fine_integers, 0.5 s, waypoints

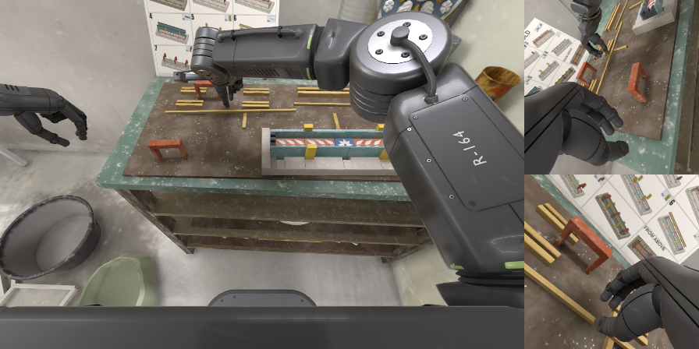R 623 95 801, 3 -4 -100, 100 -2 3, 17, tips 13 24 105, 20 54 106, 5 54 105, -8 34 55, -18 33 50. L 410 359 882, 0 0 -100, -70 71 0, 15, tips 12 -25 105, 20 -53 106, 5 -53 105, -9 -34 55, -18 -33 50. Base. Head 0 56. Camera 124 2 1182, 56 0 -83, 0 -100 0
62250,9513,80129,22134,21601,-148,1692,1265,2431,10468,2013,5380,10555,548,5387,10520,-818,3396,5514,-1794,3300,4987,40966,35890,88151,11963,-29025,-18,1516,1246,-2538,10484,2012,-5335,10577,531,-5292,10518,-864,-3421,5505,-1834,-3259,5009,0,0,0,1,9783

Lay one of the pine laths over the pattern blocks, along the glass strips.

62178,9436,76748,21986,21652,-71,1680,1287,2428,10389,2012,5358,10530,566,5433,10489,-821,3398,5590,-1775,3307,4953,40988,35902,88120,11962,-29021,-16,1517,1246,-2499,10484,2011,-5340,10576,530,-5345,10518,-867,-3428,5464,-1811,-3261,5022,-1,0,0,8,9774
